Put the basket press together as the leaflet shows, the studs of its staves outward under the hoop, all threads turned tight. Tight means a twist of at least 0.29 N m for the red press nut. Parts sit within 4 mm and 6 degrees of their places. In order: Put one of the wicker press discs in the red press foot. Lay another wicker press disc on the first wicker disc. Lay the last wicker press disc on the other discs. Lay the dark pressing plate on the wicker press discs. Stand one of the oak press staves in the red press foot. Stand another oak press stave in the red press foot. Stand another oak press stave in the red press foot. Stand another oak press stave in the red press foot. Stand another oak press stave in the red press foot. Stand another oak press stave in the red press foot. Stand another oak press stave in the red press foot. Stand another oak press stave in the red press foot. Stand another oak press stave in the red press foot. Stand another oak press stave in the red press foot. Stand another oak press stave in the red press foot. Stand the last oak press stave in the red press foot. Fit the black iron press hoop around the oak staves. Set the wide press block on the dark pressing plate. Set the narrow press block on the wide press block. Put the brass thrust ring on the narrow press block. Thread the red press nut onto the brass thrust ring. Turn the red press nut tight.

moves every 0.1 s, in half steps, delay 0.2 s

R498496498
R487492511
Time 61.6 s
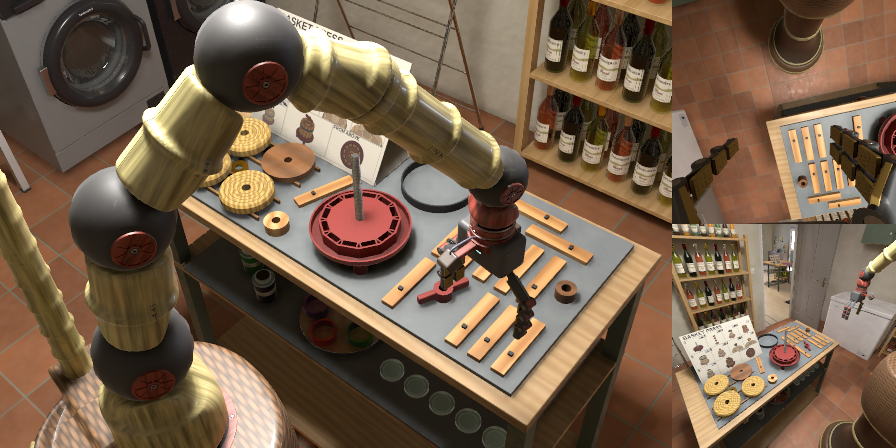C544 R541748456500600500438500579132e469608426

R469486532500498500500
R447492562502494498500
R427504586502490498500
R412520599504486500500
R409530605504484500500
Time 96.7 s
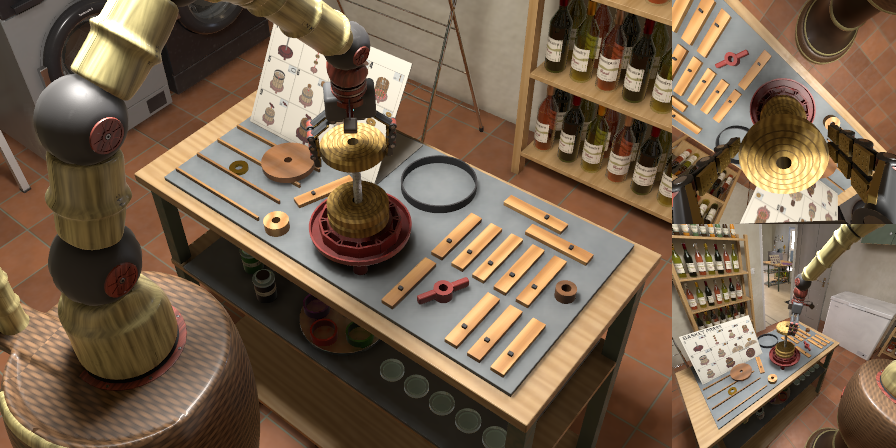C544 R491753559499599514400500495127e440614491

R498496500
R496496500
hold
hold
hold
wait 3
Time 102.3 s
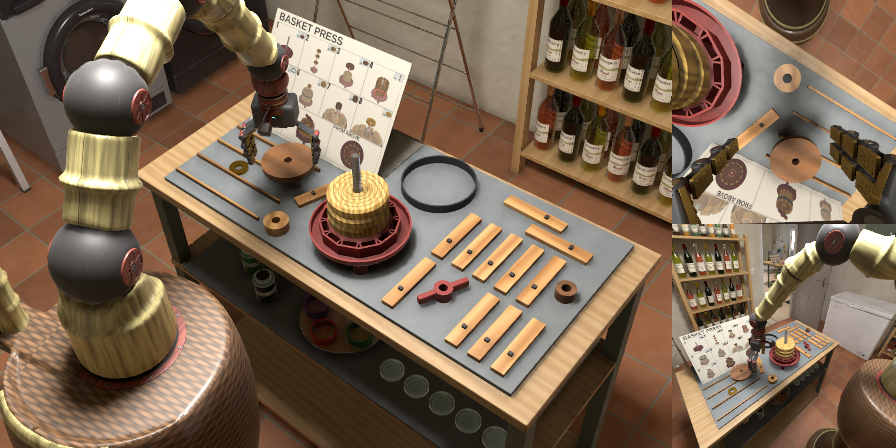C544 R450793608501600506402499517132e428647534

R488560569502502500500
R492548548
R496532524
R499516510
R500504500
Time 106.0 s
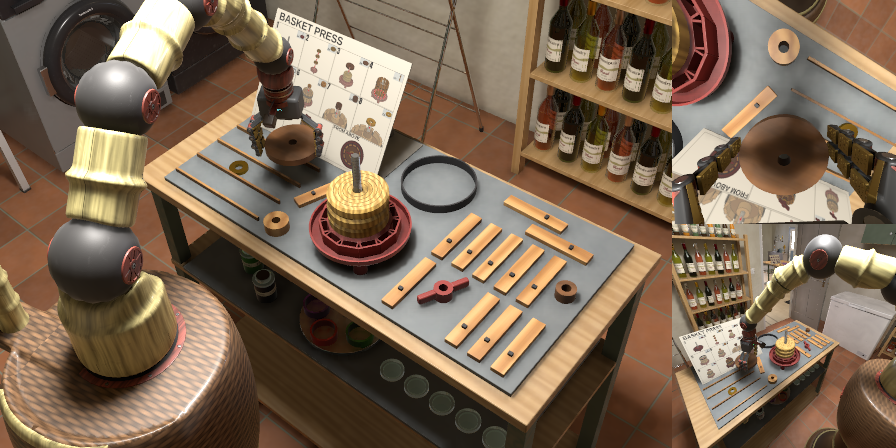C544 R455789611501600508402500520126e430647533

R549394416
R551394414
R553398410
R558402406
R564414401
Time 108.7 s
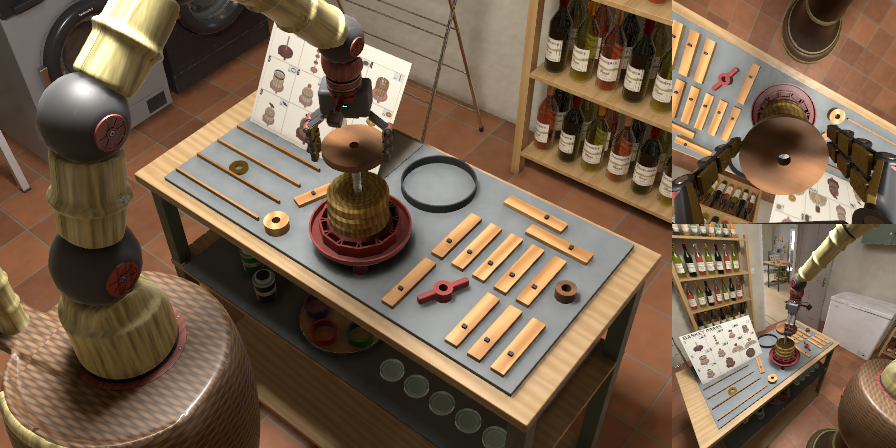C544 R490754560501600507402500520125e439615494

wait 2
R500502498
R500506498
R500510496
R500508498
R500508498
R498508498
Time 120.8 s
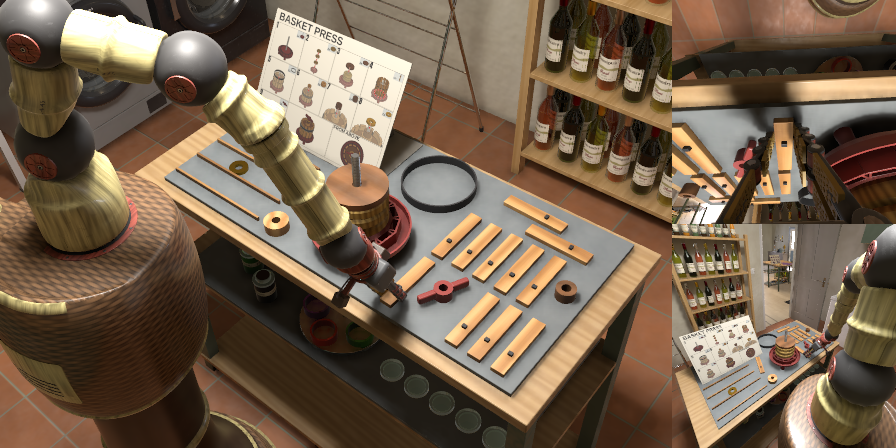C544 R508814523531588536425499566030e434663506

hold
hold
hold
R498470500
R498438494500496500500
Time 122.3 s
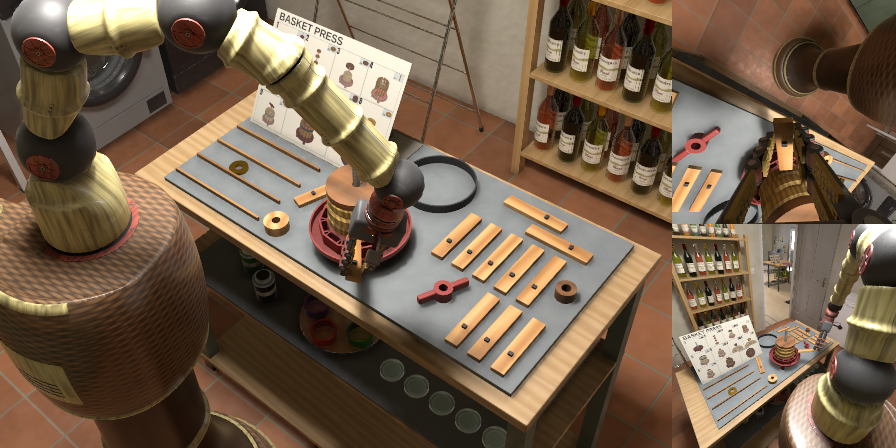C544 R488780516464592513407464502029e441639512

R442468566441444507500
R446470576440446497500
R451472586441446485500
R454474595444448477500
R458476603450448468500
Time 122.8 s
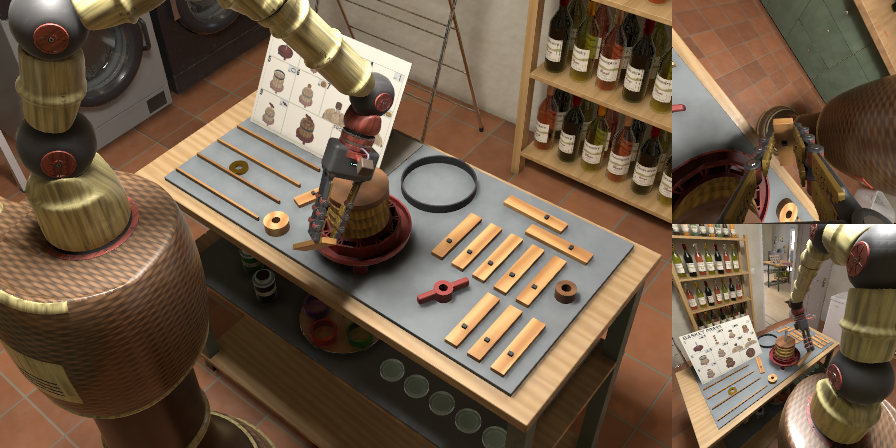C544 R474773534471581450413455479029e432636543

R463478611455448460500
R468480620464450455500
R473482628470452451500
R483484635478454452500
R493486636484458455500
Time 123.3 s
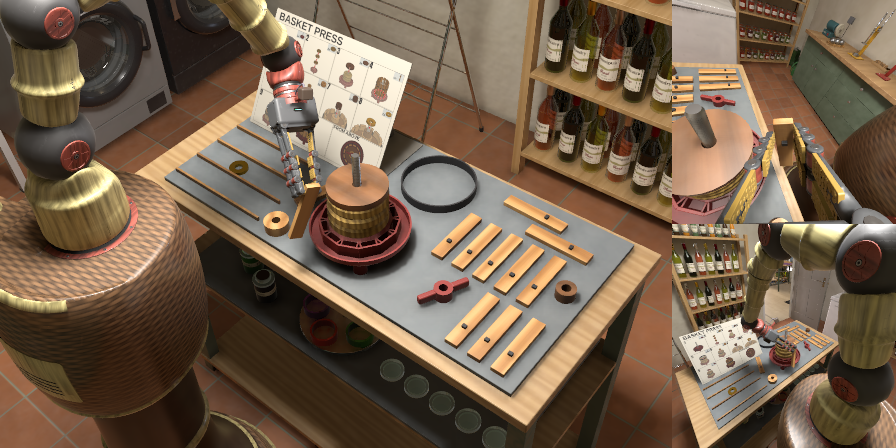C544 R465768563526556421415474454029e412642572

R510488629491464463500
R523492608494472471500
R538502555499484484500
R544512502500494494500
R536512475
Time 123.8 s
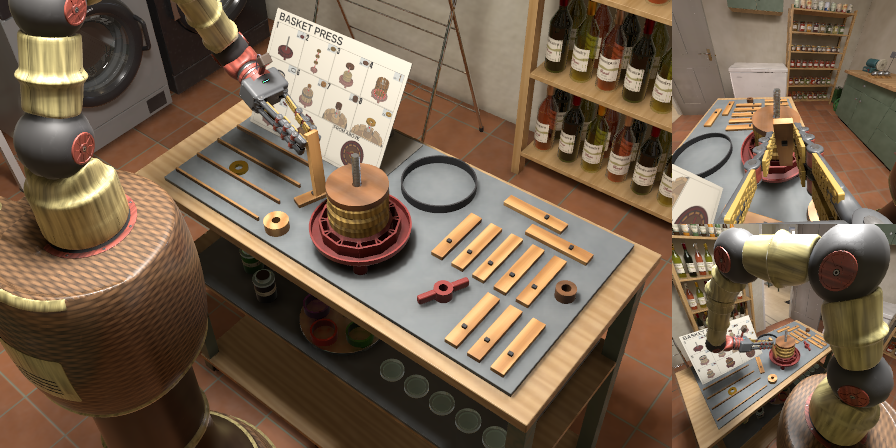C544 R467766593561535429426493433029e402654589

R520506478
R505500488
R500498496
hold
hold
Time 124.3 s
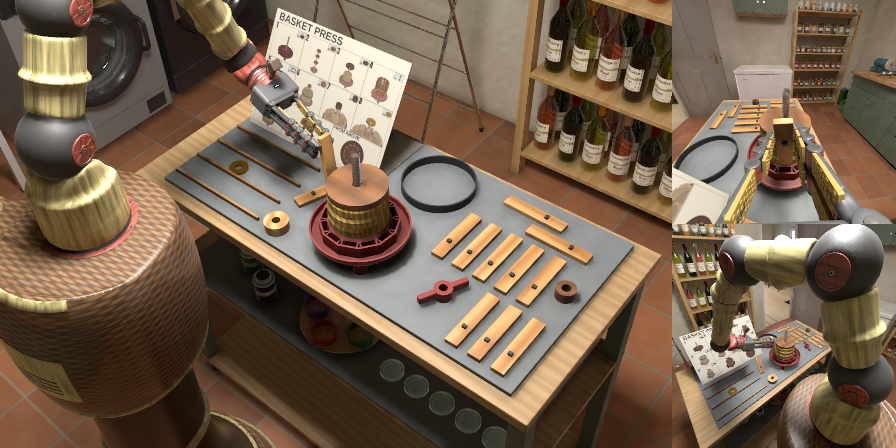C544 R472768590561535430426494433029e405655588

hold
hold
hold
R503498492
hold
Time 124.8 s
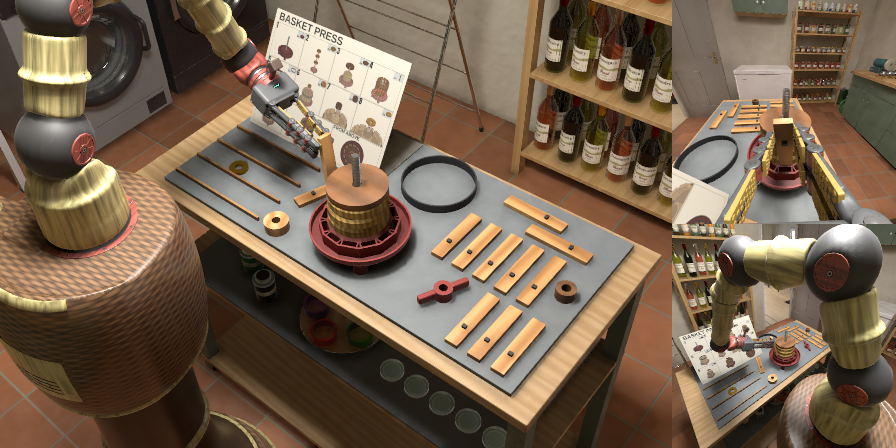C544 R472768590561536429426494433029e405655588

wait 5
R500496496
R500498496502500500500
R503506492508500505500
R505514488511502507500
R507516487509502507500
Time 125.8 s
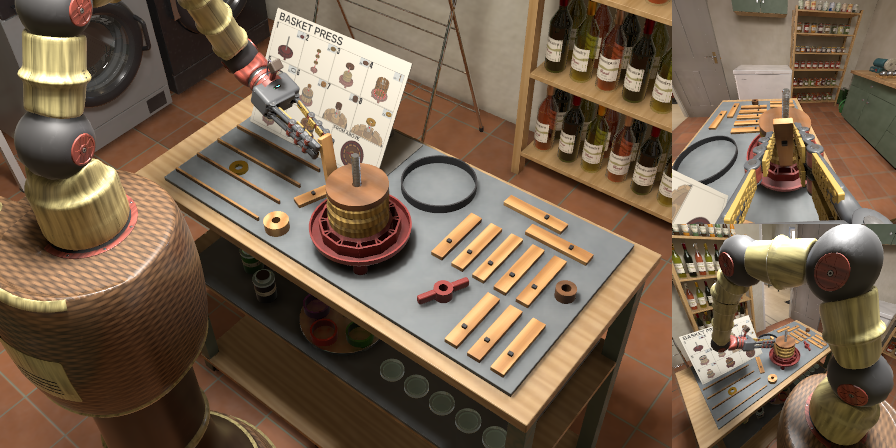C544 R473769589561536430426494433029e405654587

R505514490
R502510494
R500506496
hold
hold
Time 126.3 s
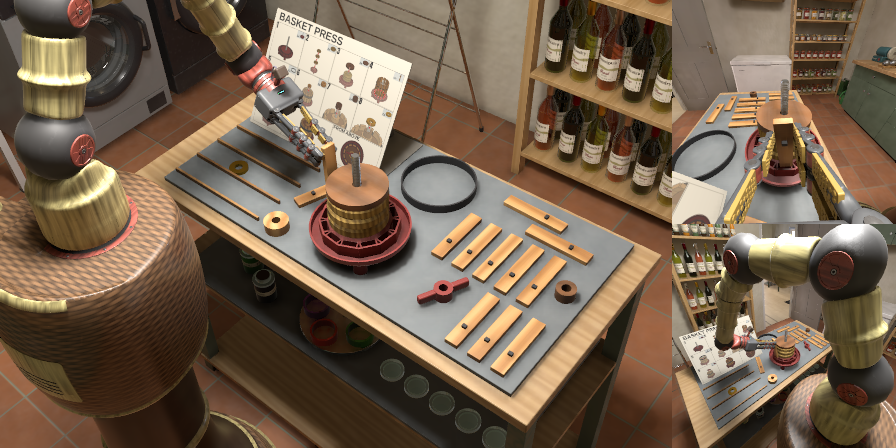C544 R474773587559542431426495433029e407654586

hold
hold
R502498496
R502498498
R502498502
R502498506
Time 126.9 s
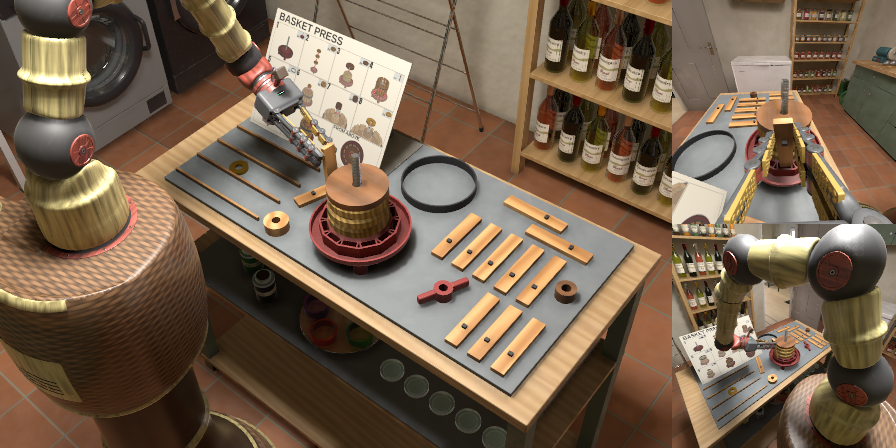C544 R474773587559542431426495433029e407654586

R501498508
R502498506502500500500
R500500500504500500500
R502502494506500500500
R503504488508498503500
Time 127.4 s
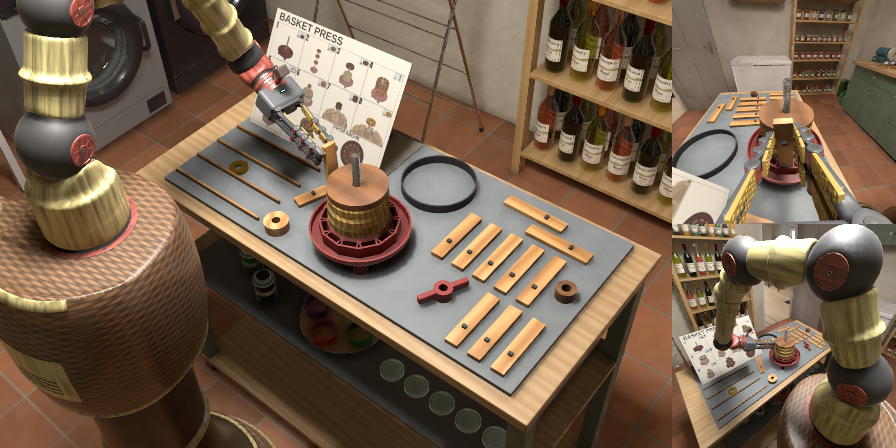C544 R474773589559542431426494434029e407655587

R505504486510498503500
R503502486510500503500
R503502486508502501500
R503506488508500501500
R503504488506500500500
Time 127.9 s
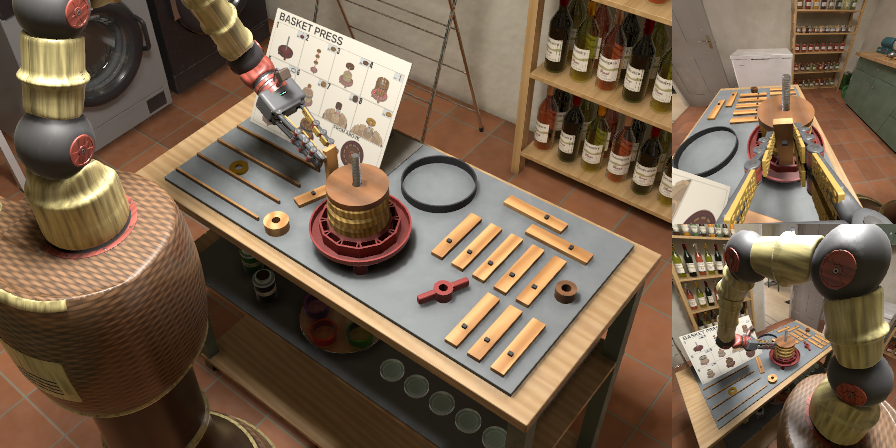C544 R475774587558548434426497433029e407652584

R501504490506500500500
R501506488506500500500
R501508490
R500508494502500502500
R500510496
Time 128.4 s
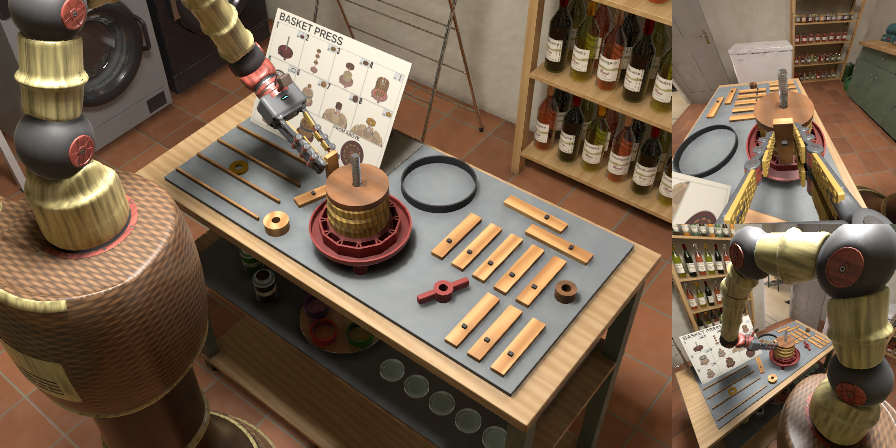C544 R475776585558552437426501433029e408651581

R500510496
R498506496
hold
R498498496
hold
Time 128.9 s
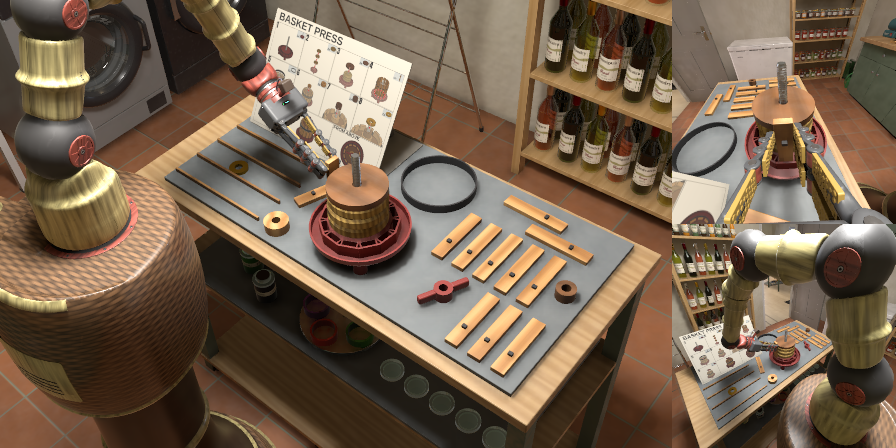C544 R475779585557552437426501433029e408652582

hold
R500498496500500500510
R500498496500500500507
hold
hold
hold
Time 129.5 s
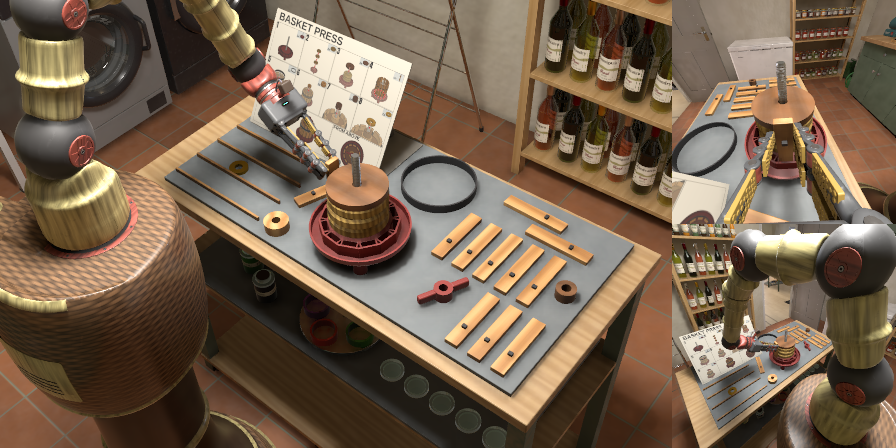C544 R475779584558552437426501433029e408652582

hold
hold
hold
hold
hold
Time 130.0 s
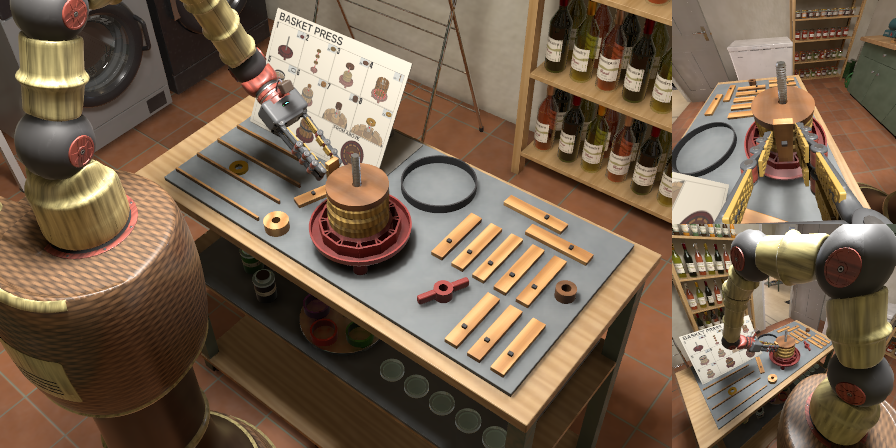C544 R475779584558552437426501433036e408652582

R498498500
hold
hold
R500496498
hold
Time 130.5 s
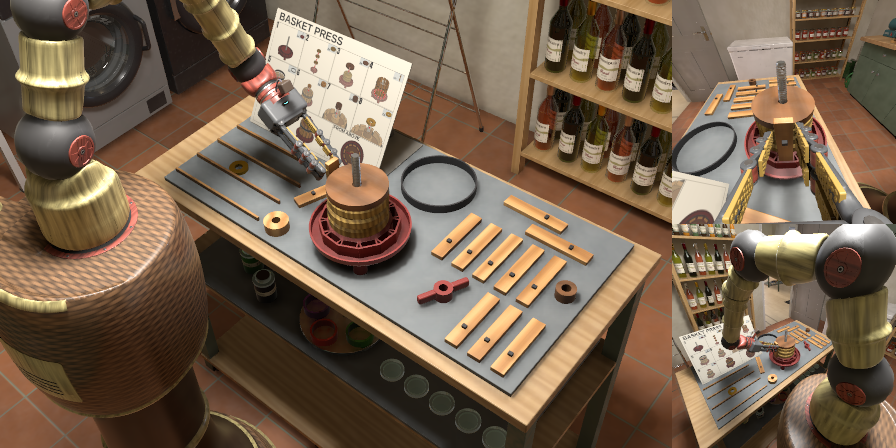C544 R475779585558552437426501433036e408652582

hold
R482486519500500500503
R472478544502502500500
R504486571508506501500
R554506579516512501500
R603524567526520500500
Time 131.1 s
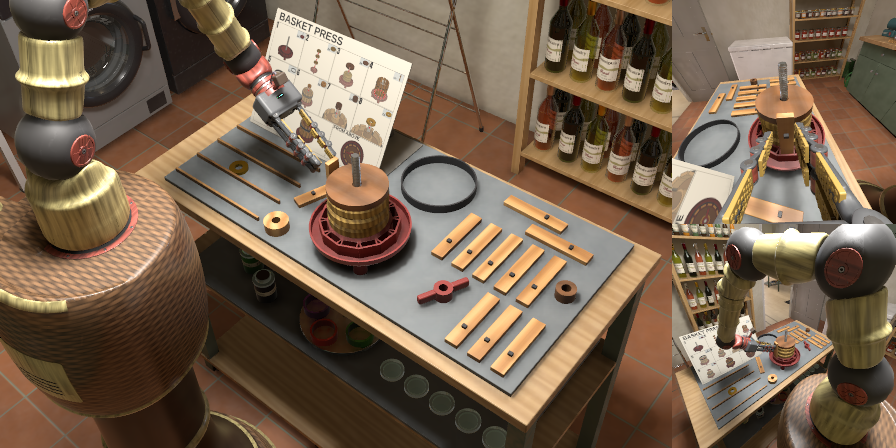C544 R472776593557554437425502434036e406652585

R627532542536524501500
R636532511546530500500
R633528489556536499500
R625526466564542499500
R616526453568546500500
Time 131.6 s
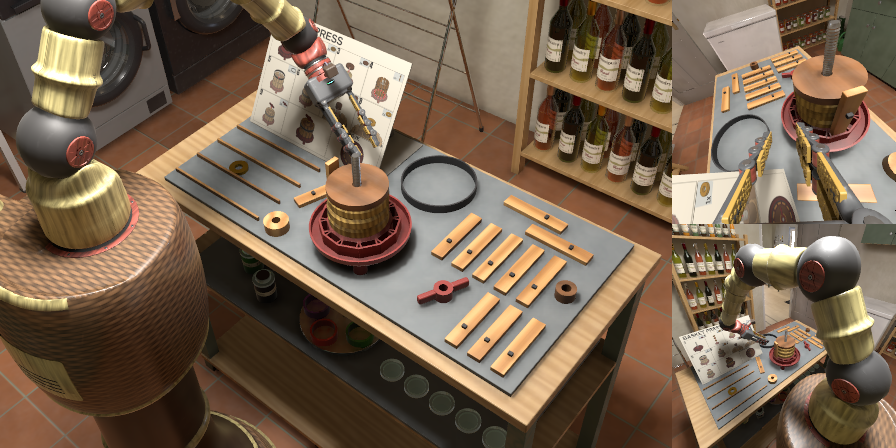C544 R502785603542573446412519457039e425659583

R603524440568546500500
R590522433568546500500
R576520424570546500500
R563520419568548498500
R549518418562544499500
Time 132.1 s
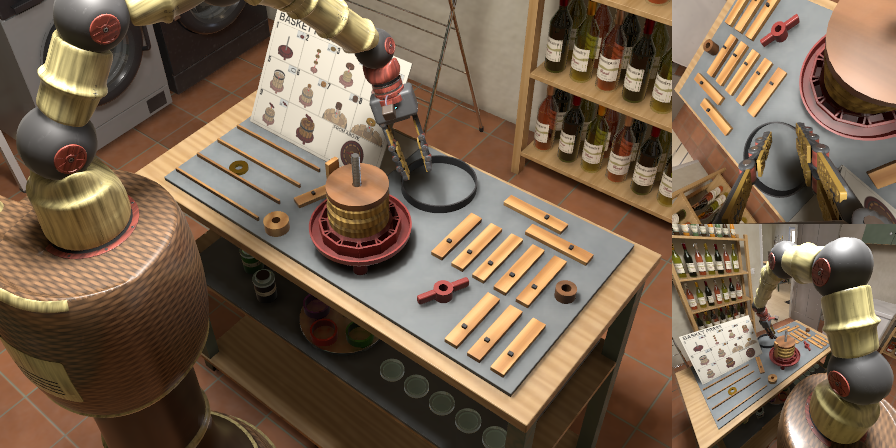C544 R528792589526595482405528511039e442655560

R537516419556540499500
R526516424550536498500
R516520425544532498500
R504522426540530499500
R496524425538528499500
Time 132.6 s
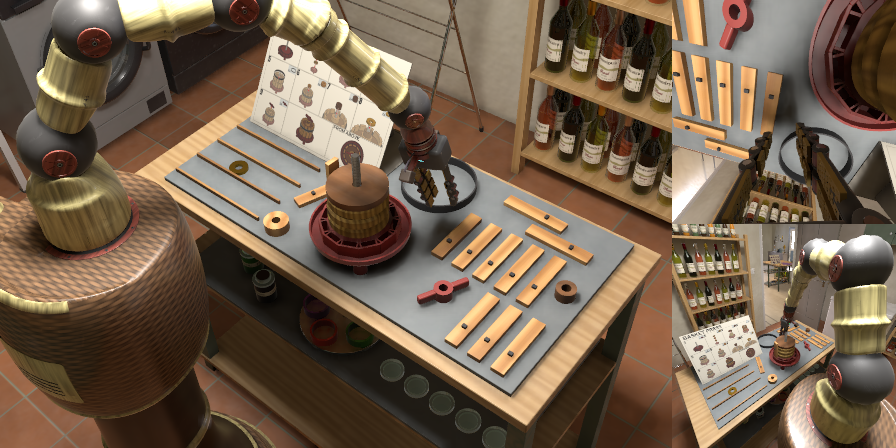C544 R537797570526595519416513552039e450655537

R489530435530520498500
R484536449520512498500
R486530469510506499500
R489520485
R496506496
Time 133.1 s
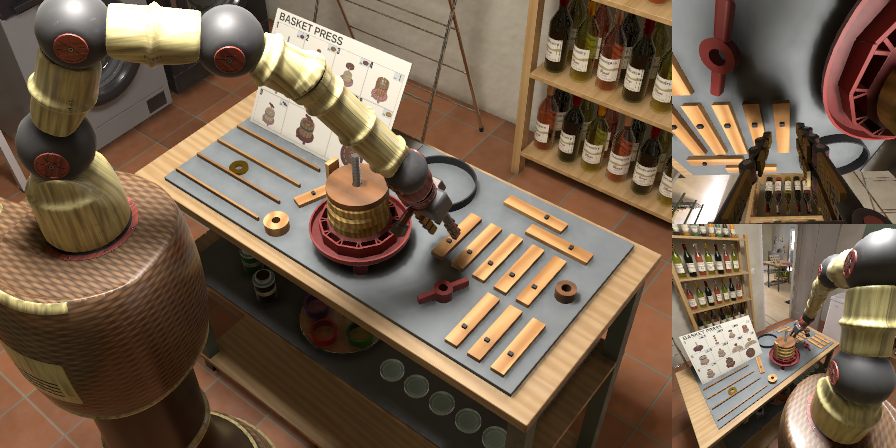C544 R536806555531588535425500566039e446666524

hold
Re492512503
hold
hold
hold
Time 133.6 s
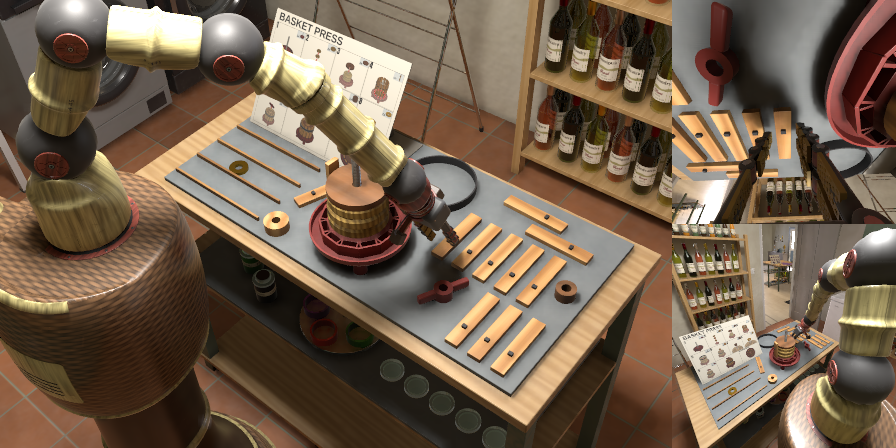C544 R536807555531588535425500566039e445667523

hold
hold
R494496502
hold
hold
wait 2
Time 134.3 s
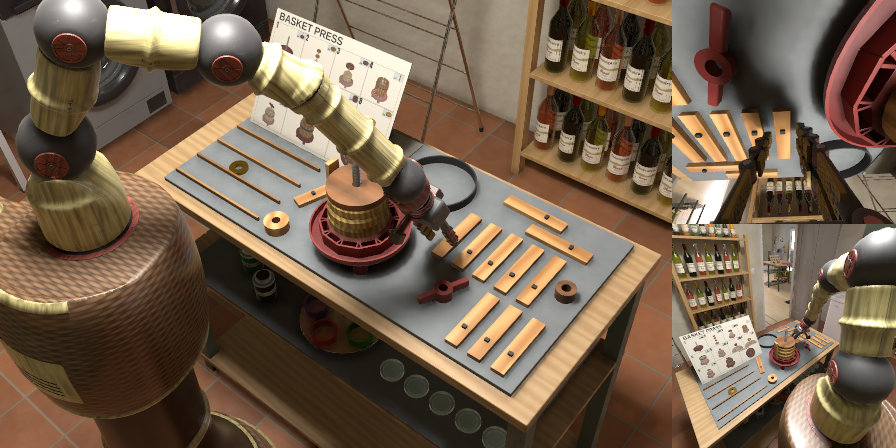C544 R535807555531588535425500566039e445667523

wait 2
R498514500500502500500
R500530500
R500538502
R500526500500500500481
R496514500
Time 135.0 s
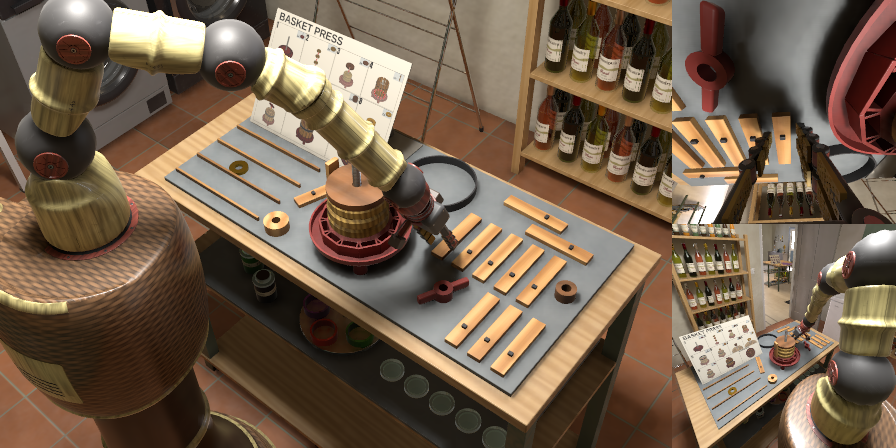C544 R536812555531588535426500567039e447671524

R496502498
hold
hold
hold
hold
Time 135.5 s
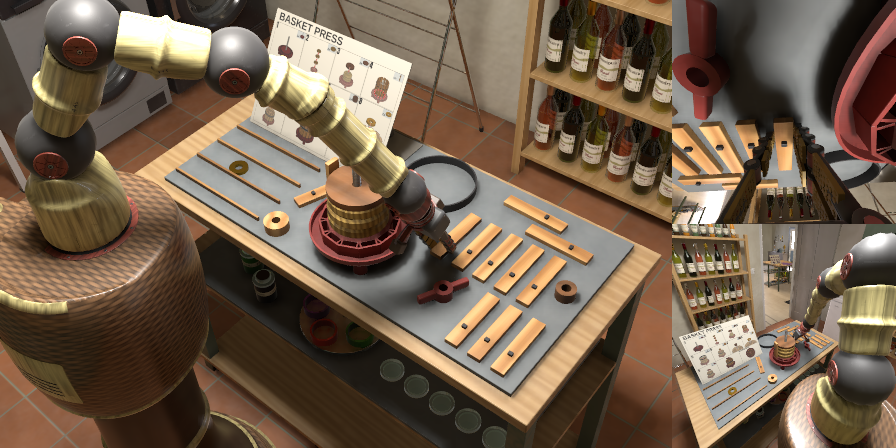C544 R536814555531588535426499567029e447673524

hold
R498470500e490488503
R498442502496500500500
R501422514486494503500
R500426528475488508500
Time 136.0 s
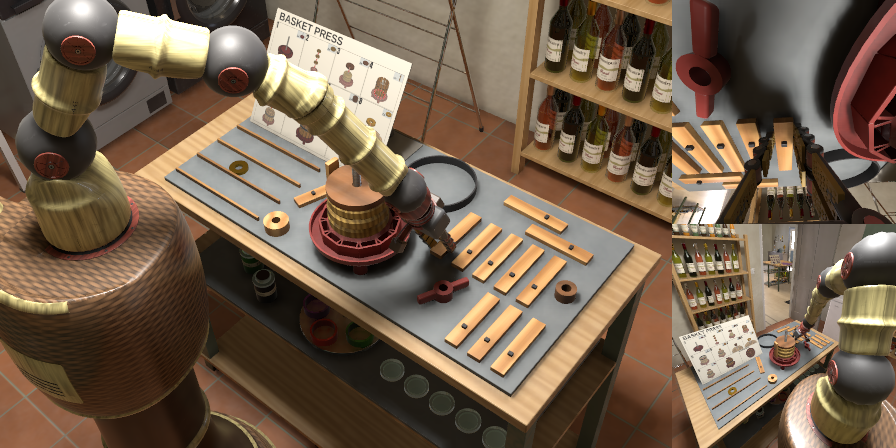C544 R536809555531589535426500567029e445670524

R501434542467484509500
R498442548463482511500
R492442553459480513500
R487436557453480514500
R477426562443476515500
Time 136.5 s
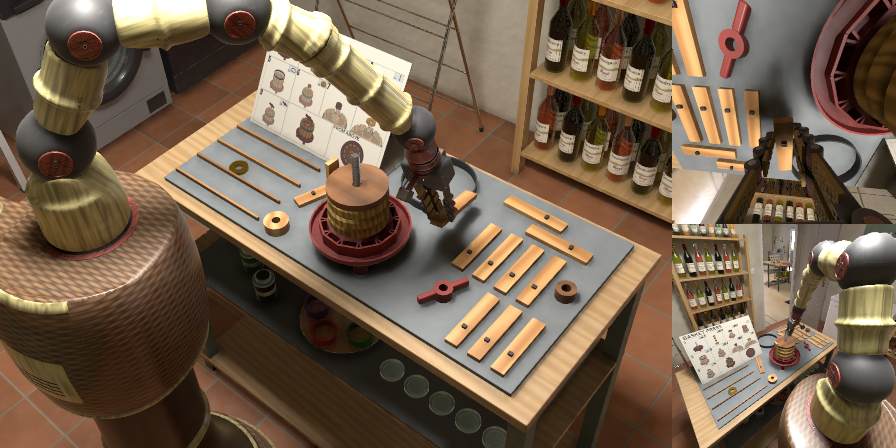C544 R536794565520597513417510555029e450653537

R469418566434472517500
R462412569430470518500
R454414569428468520500
R442418568428468520500
R433422565428470520500
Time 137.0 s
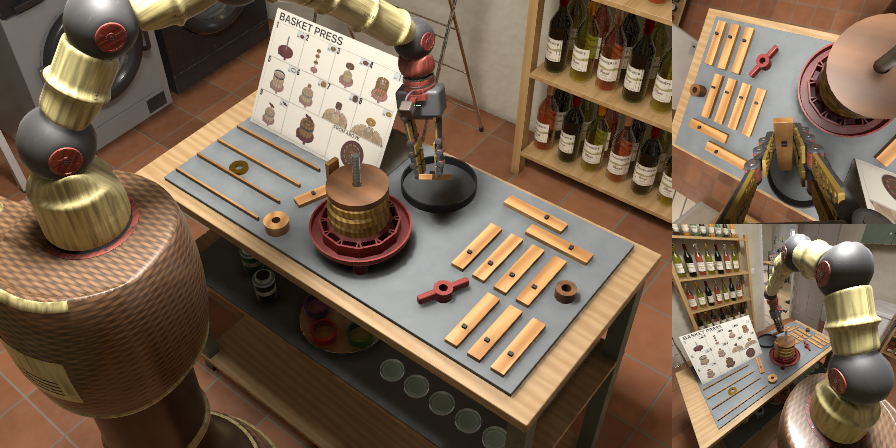C544 R528776582508593463405518525029e447653562

R419428564428470520500
R405436562428468520500
R389456559432470519500
R379476552438474517500
R381506534451480514500
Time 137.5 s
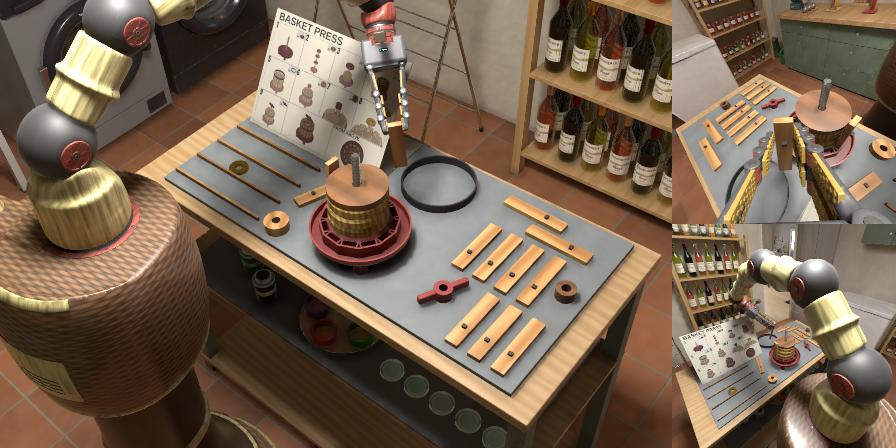C544 R507760598511558419401505490029e437665588

R394530515465486509500
R431538486481494507500
R471532464
R499518460
R504508470
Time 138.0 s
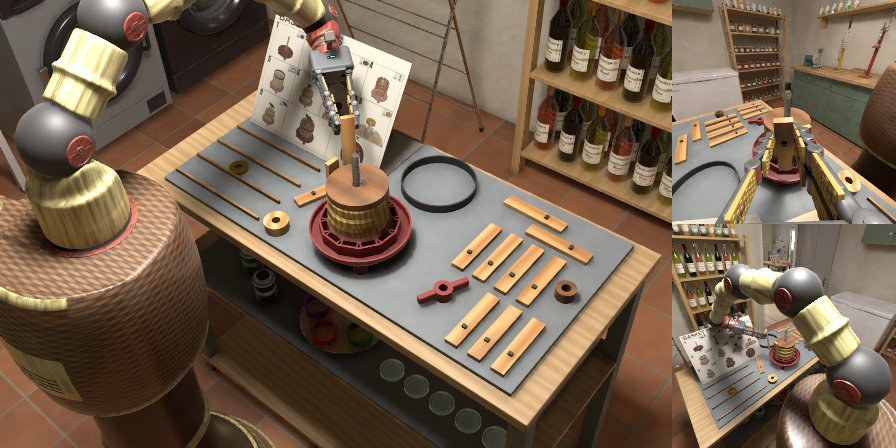C544 R486766600518535408402494479029e428672598

R503500488
hold
hold
hold
hold
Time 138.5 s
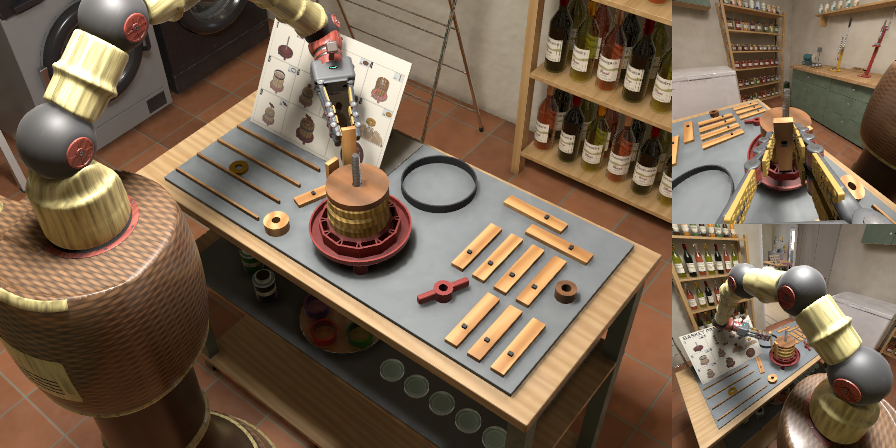C544 R487768597517536408402493479029e429672597

hold
hold
R500496496
R500496494
hold
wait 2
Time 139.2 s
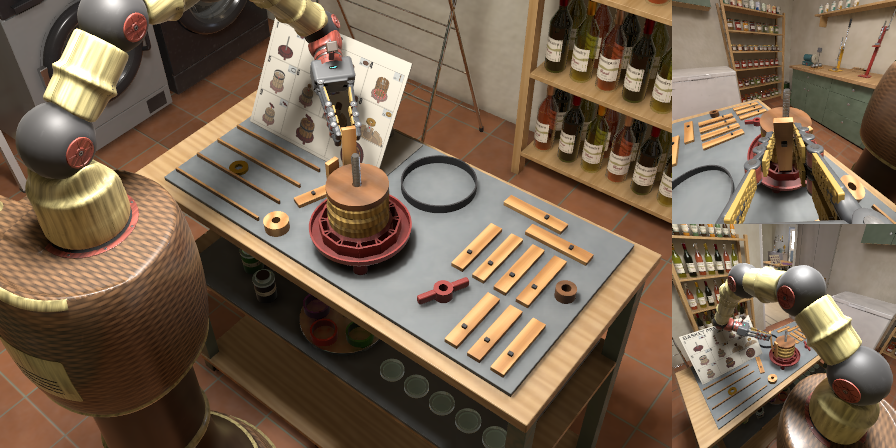C544 R487768596517536408402493479029e429672597

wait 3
R497510492498500500500
R495520486
R495522484
R499514490
R498508494
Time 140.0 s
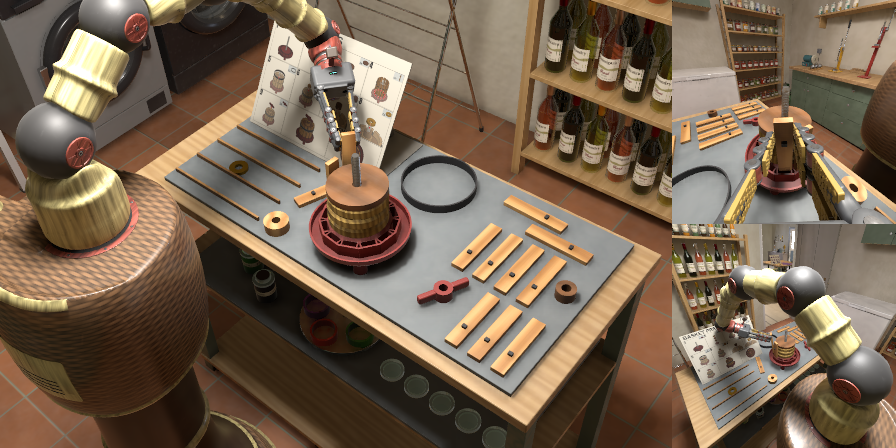C544 R487771594517535408402493479029e430674597

R498506496
hold
hold
hold
R498498496
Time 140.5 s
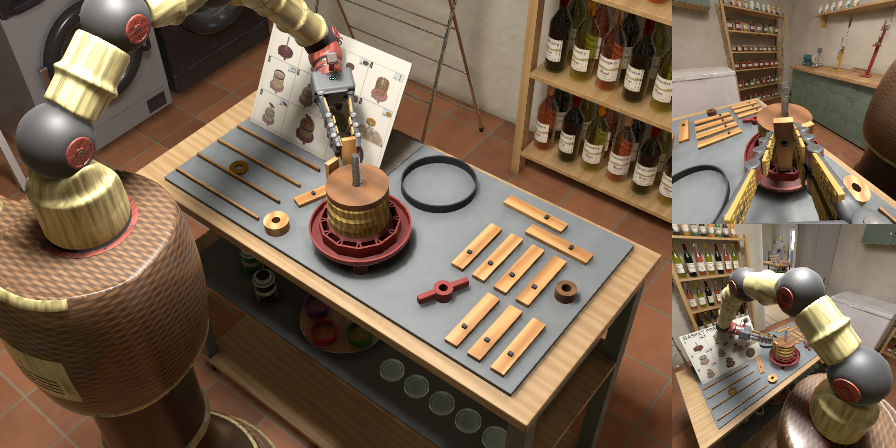C544 R487773594517535408402493479029e430675597

R498496498
R500496500
R504496504
R505496506
R505498506
R502500502
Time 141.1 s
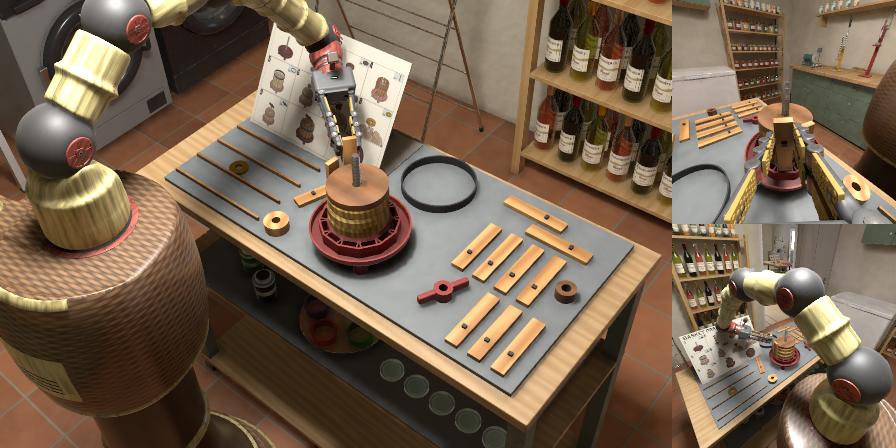C544 R488773595517535408402493480029e430676597

R500500498504500498500
R497502492508500497500
R497502488508500497500
R497502488508500497500
R497502488508500499500
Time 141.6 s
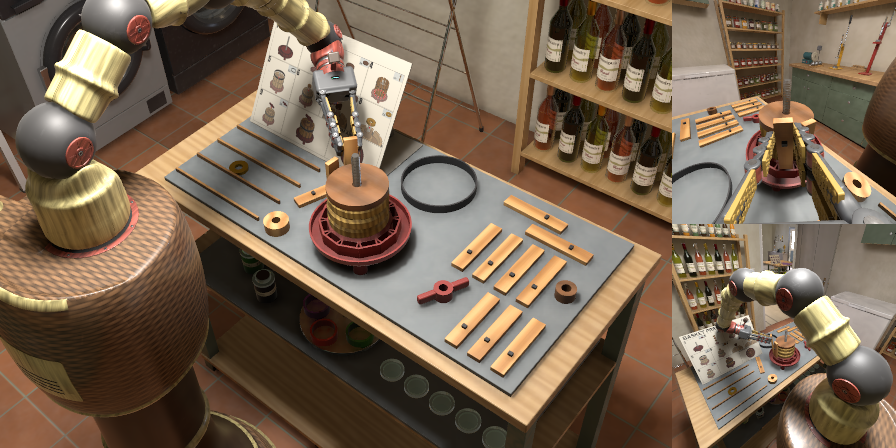C544 R487774594517537409402494480029e430675597

R497502488508500499500
R495504488506500498500
R495506488506500498500
R495508490506500498500
R497508490
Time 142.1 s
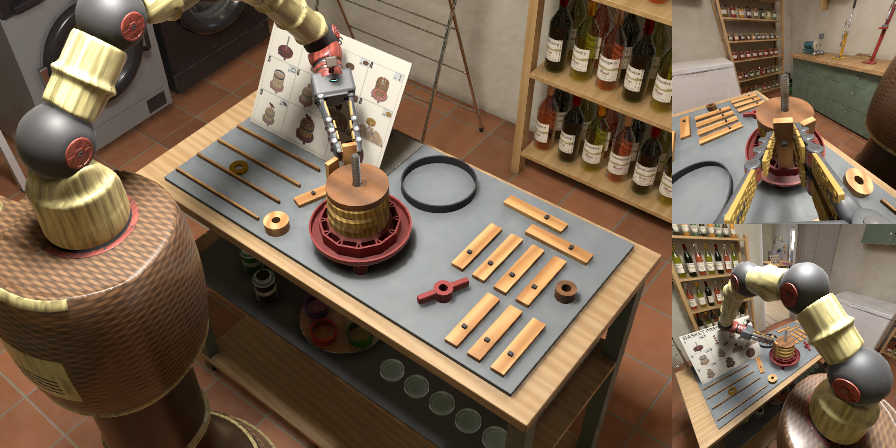C544 R487775592518543412402498479029e430670594

R497508494502500500500
R496508496
R496508496
R496508496
hold
